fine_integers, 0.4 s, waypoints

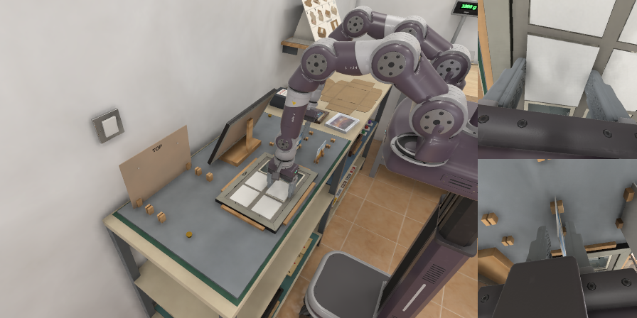R 478 -109 78, 1 29 -96, -100 2 0, 22. L 409 209 34, 0 -1 -100, 100 -2 0, 75. Base. Camera 121 913 758, 44 -65 -62, -83 -56 0
47769,-10934,7776,-20451,20755,3009,2227,40926,20858,3436,22428,21931,-66,7541,0,0,0

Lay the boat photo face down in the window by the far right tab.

47745,-10947,7857,-20448,20755,3012,27,40935,20866,3517,22528,21838,-78,8041,10,-16,1
